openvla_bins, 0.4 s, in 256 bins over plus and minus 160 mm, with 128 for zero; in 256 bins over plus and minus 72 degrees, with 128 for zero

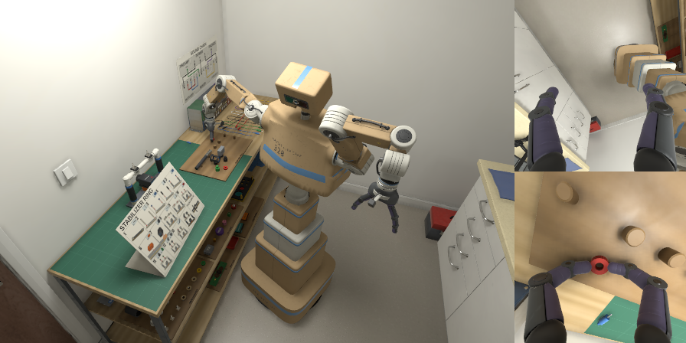R -298 -210 2027, -1 76 64, 8 64 -76, 21, tips 0 -20 130, 0 18 131. L 394 155 1028, -1 76 65, -73 -45 52, 126, tips 0 75 146, 0 -74 147. Base. Camera 1164, 1 -76 -65

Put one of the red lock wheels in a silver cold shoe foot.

129 92 98 128 108 111 13 128 128 128 128 127 128 128 128 128 128 128 128 255 128 128 128 128 128 128 128 128 128
